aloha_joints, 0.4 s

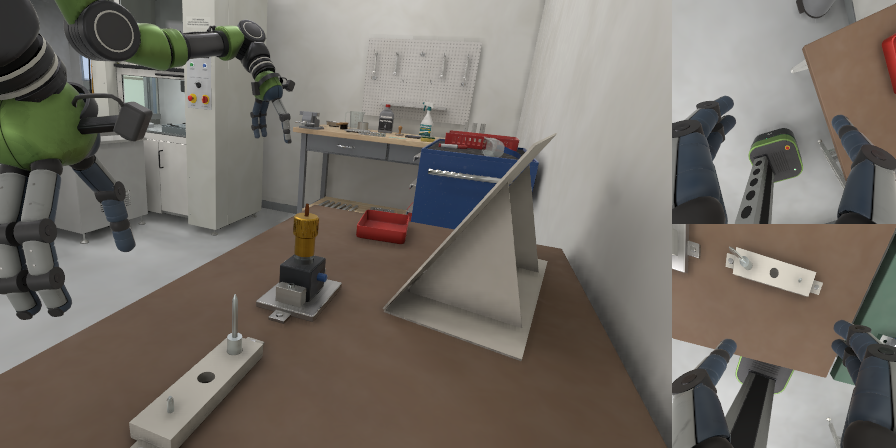R joints -19 17 77 41 -90 80, 549 25 141, 16 9 -98, 45 -89 0, 108, tips 0 -63 146, 12 62 147, -12 62 147. L joints 78 18 85 42 -98 84, 271 711 190, 8 15 -98, 92 -38 1, 109, tips 0 64 146, 12 -62 147, -12 -62 147. Torso joints 829. Base. Camera 875 -179 296, -39 87 -30, 90 44 8
[1.354, 0.308, 1.476, 0.740, -1.711, 1.470, 0.86, 0.000, 0.064, 0.146, 0.012, -0.062, 0.147, -0.012, -0.062, 0.147, -0.336, 0.297, 1.346, 0.719, -1.569, 1.399, 0.86, 0.000, -0.063, 0.146, 0.012, 0.062, 0.147, -0.012, 0.062, 0.147, 0.829, 0.000, 0.000, 0.000]

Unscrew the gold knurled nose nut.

[1.212, 0.247, 1.569, 0.791, -1.703, 1.424, 0.61, 0.000, 0.046, 0.146, 0.012, -0.045, 0.147, -0.012, -0.045, 0.147, -0.467, 0.371, 1.283, 0.744, -1.449, 1.436, 0.59, 0.000, -0.045, 0.145, 0.012, 0.044, 0.146, -0.012, 0.044, 0.146, 0.829, 0.000, 0.000, 0.000]
